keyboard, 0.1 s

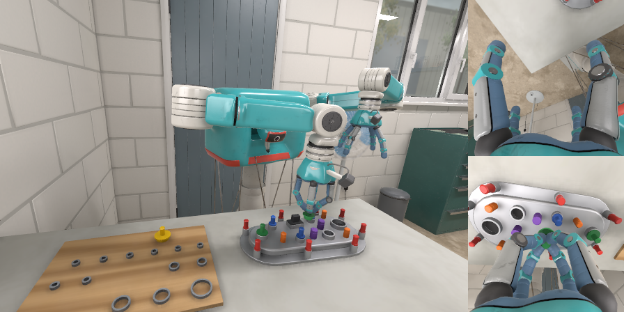R 197 263 491, -1 100 1, -91 -2 42, 5, tips 0 -8 122, 8 0 121, 0 11 122, -11 0 122. L 417 162 705, 0 100 0, -86 0 -50, 126, tips 0 73 123, 73 0 123, 0 -73 123, -73 0 123. Base. Camera 1253, 1 27 96, 100 -4 0

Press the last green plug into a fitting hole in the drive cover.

R> d16 f2 w1 x5
